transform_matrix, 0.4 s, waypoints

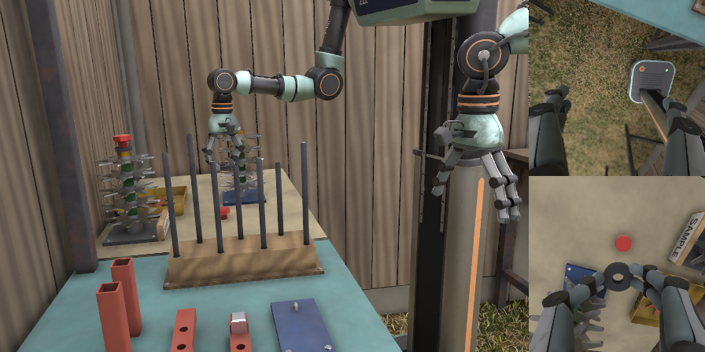R 462 -276 157, 5 -1 -100, 99 11 5, 34, tips 0 -26 145, 12 24 146, -12 26 147. L 203 363 187, 0 0 -100, 0 -100 0, 126, tips 0 75 145, 12 -74 147, -12 -74 147. Base. Camera 755 866 422, -33 -91 -25, -93 36 -5
right matrix: -0.107 0.993 0.050 0.462 0.994 0.108 -0.010 -0.276 -0.015 0.048 -0.999 0.157; gripper: 0.034; thumb: 0.000 -0.026 0.145; index: 0.012 0.024 0.146; middle: -0.012 0.026 0.147
left matrix: 1.000 0.002 -0.001 0.203 0.002 -1.000 -0.005 0.363 -0.001 0.005 -1.000 0.187; gripper: 0.126; thumb: 0.000 0.075 0.145; index: 0.012 -0.074 0.147; middle: -0.012 -0.074 0.147
base: 0.000 0.000 0.000

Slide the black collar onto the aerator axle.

right matrix: -0.100 0.993 0.062 0.437 0.995 0.101 -0.014 -0.319 -0.020 0.060 -0.998 0.241; gripper: 0.019; thumb: 0.000 -0.015 0.142; index: 0.012 0.017 0.145; middle: -0.012 0.017 0.145
left matrix: 1.000 0.002 -0.001 0.203 0.002 -1.000 -0.004 0.363 -0.001 0.004 -1.000 0.187
